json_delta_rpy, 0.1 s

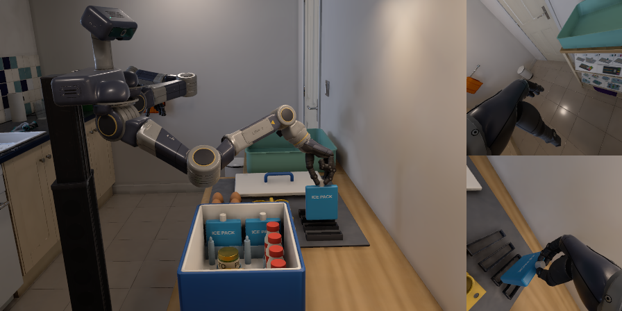R 688 -272 179, 2 -27 -96, 100 8 0, 10, tips 15 33 124, 24 59 125, 7 57 125, -10 41 61, -21 40 55. L 162 628 273, 0 0 -100, -71 -71 0, 96, tips 15 12 123, 21 -106 124, 4 -106 125, -13 -107 122, -28 -104 102. Base. Camera 236 -1447 612, 14 95 -27, 99 -16 -4

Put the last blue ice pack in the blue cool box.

{"right": {"position": {"x": -0.5, "y": 0.2, "z": 4.0}, "grip": 0.00, "ring": {"ring_x": 0.0, "ring_y": 0.4, "ring_z": -1.5}}}
